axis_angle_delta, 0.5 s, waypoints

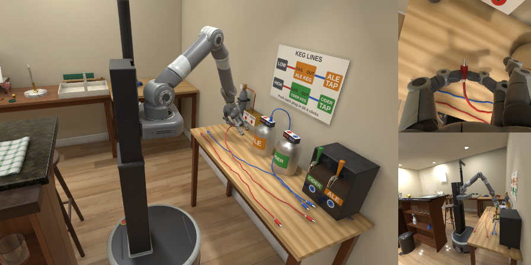R 605 271 865, 27 11 -96, 44 -90 2, 7, tips 0 -17 157, 30 94 177, 0 13 160, -30 103 173. Base. Camera -102 -1112 1610, 28 84 -47, 95 -30 4

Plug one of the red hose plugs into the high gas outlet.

position: 5.4 0.3 0.9; rotation: -0.02 -0.01 -1.00 19.3; gripper: 0.0; thumb: 0.0 2.1 -1.4; index: 0.0 0.0 0.0; middle: 0.0 -3.4 -2.5; ring: 0.0 0.4 -0.3
